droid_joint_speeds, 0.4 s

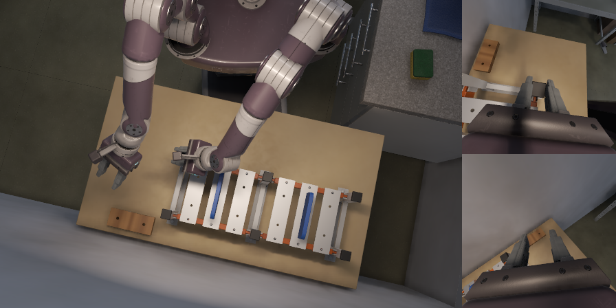R joints 21 3 20 118 74 -15 122, 458 -399 347, 53 -47 -71, -67 -75 0, 43. L joints -38 32 45 58 59 44 68, 389 -234 199, -16 -63 -76, -97 26 -1, 28. Torso joints 781. Base. Camera 560 -82 1522, -13 0 -99, 4 100 0

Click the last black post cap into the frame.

[0.00, 0.01, -0.02, 0.00, 0.02, 0.00, -0.02, 0.55, 0.00, 0.04, 0.00, -0.02, 0.02, -0.01, -0.02, 1.00, -0.002, 0.000, 0.000, 0.000]
